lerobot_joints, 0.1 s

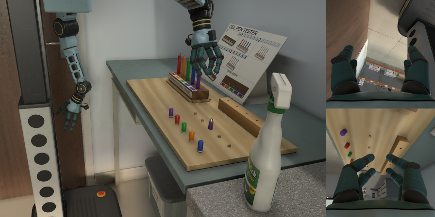R joints 82 62 -99 108 63 -88 35, 461 -348 1076, 9 -36 -93, 97 25 0, 24, tips 19 -20 131, 19 20 131, -19 20 131, -19 -20 131. L joints -13 22 -51 45 -147 49 -46, -20 283 643, -51 9 -86, 27 -93 -25, 112, tips 19 66 131, 19 -66 131, -19 -66 131, -19 66 131. Torso joints 898. Base. Camera 15 -1149 1323, 32 86 -40, 94 -32 5
{"right_j1.pos": 81.9, "right_j2.pos": 62.4, "right_j3.pos": -99.0, "right_j4.pos": 108.2, "right_j5.pos": 63.3, "right_j6.pos": -88.2, "right_j7.pos": 35.4, "right_grip.pos": 22, "right_thumb_x.pos": 18.9, "right_thumb_y.pos": -20.4, "right_thumb_z.pos": 131.4, "right_index_x.pos": 18.6, "right_index_y.pos": 19.8, "right_index_z.pos": 131.1, "right_middle_x.pos": -18.6, "right_middle_y.pos": 20.2, "right_middle_z.pos": 131.1, "right_ring_x.pos": -18.6, "right_ring_y.pos": -20.3, "right_ring_z.pos": 130.9, "left_j1.pos": -12.6, "left_j2.pos": 21.7, "left_j3.pos": -50.7, "left_j4.pos": 44.8, "left_j5.pos": -147.0, "left_j6.pos": 48.7, "left_j7.pos": -45.6, "left_grip.pos": 100, "left_thumb_x.pos": 18.6, "left_thumb_y.pos": 66.1, "left_thumb_z.pos": 131.1, "left_index_x.pos": 18.6, "left_index_y.pos": -66.1, "left_index_z.pos": 131.0, "left_middle_x.pos": -18.6, "left_middle_y.pos": -66.1, "left_middle_z.pos": 131.0, "left_ring_x.pos": -18.6, "left_ring_y.pos": 66.1, "left_ring_z.pos": 131.0, "t1.pos": 898.0, "forward.pos": 0.0, "left.pos": 0.0, "turn_left.pos": 0.0}

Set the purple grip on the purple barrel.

{"right_j1.pos": 78.5, "right_j2.pos": 79.5, "right_j3.pos": -102.4, "right_j4.pos": 112.2, "right_j5.pos": 55.0, "right_j6.pos": -69.0, "right_j7.pos": 5.7, "right_grip.pos": 21, "right_thumb_x.pos": 18.9, "right_thumb_y.pos": -20.5, "right_thumb_z.pos": 131.5, "right_index_x.pos": 18.6, "right_index_y.pos": 19.8, "right_index_z.pos": 131.1, "right_middle_x.pos": -18.6, "right_middle_y.pos": 20.3, "right_middle_z.pos": 131.1, "right_ring_x.pos": -18.6, "right_ring_y.pos": -20.3, "right_ring_z.pos": 130.9, "left_j1.pos": -12.6, "left_j2.pos": 21.7, "left_j3.pos": -50.7, "left_j4.pos": 44.8, "left_j5.pos": -147.0, "left_j6.pos": 48.7, "left_j7.pos": -45.7, "left_grip.pos": 100, "left_thumb_x.pos": 18.6, "left_thumb_y.pos": 66.1, "left_thumb_z.pos": 131.0, "left_index_x.pos": 18.6, "left_index_y.pos": -66.1, "left_index_z.pos": 131.0, "left_middle_x.pos": -18.6, "left_middle_y.pos": -66.1, "left_middle_z.pos": 131.0, "left_ring_x.pos": -18.6, "left_ring_y.pos": 66.1, "left_ring_z.pos": 131.0, "t1.pos": 898.0, "forward.pos": 0.0, "left.pos": 0.2, "turn_left.pos": 0.0}
